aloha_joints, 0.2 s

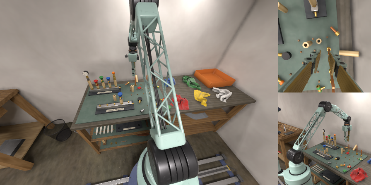R joints 34 45 81 1 55 -74, 767 -498 210, -1 2 -100, 64 -77 -2, 29. Torso joints 149. Base. Head -45 41. Camera 40 150 766, 53 -53 -66, -71 -70 0
[0.597, 0.779, 1.417, 0.009, 0.965, -1.293, 0.16, 0.149, 0.000, 0.000, 0.000, -0.792, 0.723]

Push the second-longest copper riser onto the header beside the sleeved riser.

[0.610, 0.811, 1.400, 0.005, 0.933, -1.303, 0.16, 0.149, 0.000, 0.000, 0.000, -0.791, 0.723]
